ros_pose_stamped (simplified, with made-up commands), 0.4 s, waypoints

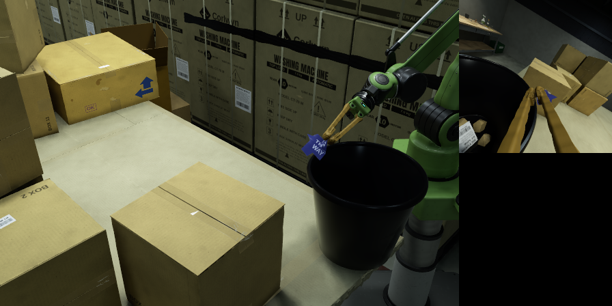R 478 306 1246, 63 74 -22, 67 -37 64, 0. Camera 713 1433 1912, 3 -84 -54, -100 -3 -2
pose: {position: {x: 0.4778, y: 0.3059, z: 1.2460}, orientation: {x: -0.547, y: -0.558, z: -0.622, w: 0.046}}
gripper: {position: 0.0000}

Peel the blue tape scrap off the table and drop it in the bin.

pose: {position: {x: 0.4534, y: 0.3211, z: 1.2514}, orientation: {x: -0.596, y: -0.603, z: -0.529, w: 0.024}}
